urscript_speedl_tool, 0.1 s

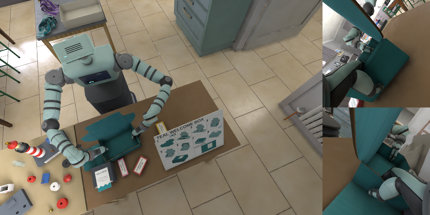R -420 1081 244, -6 97 24, 93 -3 37, 0, tips 15 33 104, 18 41 105, 4 43 104. L -202 1067 322, -7 97 -22, 86 17 47, 4, tips 13 -30 103, 17 -46 104, 3 -47 105. Base. Camera 1878, -3 89 45, 100 4 0

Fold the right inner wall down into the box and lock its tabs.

speedl(in_tool([0.000, 0.000, 0.000, 0.00, 0.00, 0.00]), a=5) # right
rq_move(255) # right
set_thumb([0.000, 0.000, 0.000]) # right
set_index([0.000, 0.000, 0.000]) # right
set_middle([0.000, 0.000, 0.000]) # right
speedl(in_tool([-0.007, 0.003, 0.037, 0.00, -0.32, 0.06]), a=5) # left
rq_move(255) # left
set_thumb([0.000, 0.000, 0.000]) # left
set_index([0.002, 0.013, -0.003]) # left
set_middle([0.000, 0.000, 0.000]) # left
set_base([0.000, 0.000, 0.00])
